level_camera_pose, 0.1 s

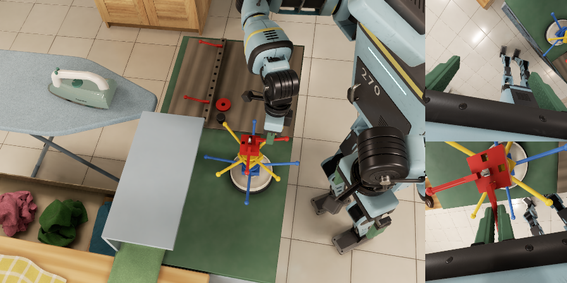R 62 1069 613, -13 98 -17, 18 19 96, 7. L 201 804 302, 0 100 0, -37 0 93, 110. Base. Camera 1323, -8 87 49, 100 10 0
R515767403487598483518519596007 L550701325500600500463500593110 B500500500

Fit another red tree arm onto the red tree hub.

R516768403488598483519519596000
